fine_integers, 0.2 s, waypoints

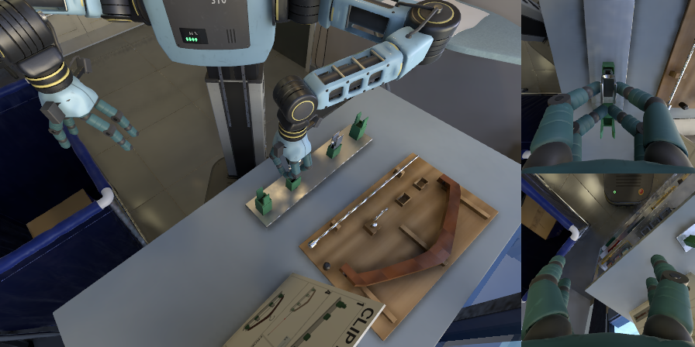R 435 -183 274, 0 0 -100, 0 100 0, 112, tips 19 -66 131, 19 66 131, -19 66 131, -19 -66 131. L 381 213 113, 1 1 -100, 70 71 1, 13, tips 19 15 131, 19 -15 131, -19 -7 128, -19 7 128. Base. Camera 783 193 682, -56 -8 -83, -8 100 -4
43504,-18303,27405,-4,-31401,3,11170,1858,-6584,13116,1857,6568,13122,-1857,6568,13122,-1857,-6568,13122,38135,21305,11350,11861,29003,146,1329,1857,1456,13061,1857,-1493,13071,-1857,-709,12801,-1857,698,12805,0,0,0

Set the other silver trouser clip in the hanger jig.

43523,-18312,27396,-4,-31410,0,11170,1858,-6583,13117,1857,6567,13122,-1857,6567,13123,-1857,-6567,13123,38167,21294,9524,11843,29004,167,4,1857,905,12861,1857,-642,12822,-1857,-804,12799,-1857,793,12803,12,9,-5
